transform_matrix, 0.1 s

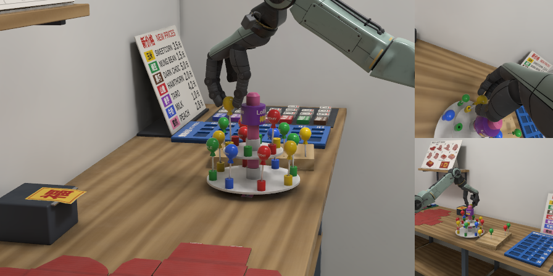R 695 -67 1053, 1 0 -100, 91 -42 1, 20, tips 19 36 149, 31 75 150, 8 76 150, -14 52 68. Base. Camera 317 1330 1324, 28 -93 -24, -96 -29 -2
matrix: 0.417 0.909 0.006 0.695 0.909 -0.417 -0.001 -0.067 0.002 0.006 -1.000 1.053; gripper: 0.020; thumb: 0.019 0.036 0.149; index: 0.031 0.075 0.150; middle: 0.008 0.076 0.150; ring: -0.014 0.052 0.068
base: 0.000 0.000 0.000

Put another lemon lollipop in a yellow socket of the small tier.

matrix: 0.417 0.909 0.022 0.695 0.909 -0.417 0.006 -0.069 0.014 0.018 -1.000 1.049; gripper: 0.006; thumb: 0.019 0.044 0.147; index: 0.031 0.072 0.149; middle: 0.008 0.071 0.148
